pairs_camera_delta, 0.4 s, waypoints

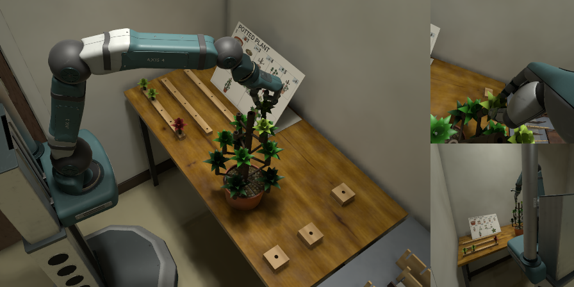R 141 -111 1113, 1 61 79, 99 -10 6, 7, tips 16 32 124, 15 64 125, 7 45 62. Base. Camera 1976, 0 -64 -77

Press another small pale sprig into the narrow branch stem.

position x=+2 y=+6 z=+6 rotation rx=-0.3 ry=-0.4 rz=+0.5 grip=-7 thumb thumb_x=+5 thumb_y=+39 thumb_z=-21 index index_x=+8 index_y=-38 index_z=-21 middle middle_x=+0 middle_y=+0 middle_z=+0 | base forward=+0 left=+0 turn_left=+0.0
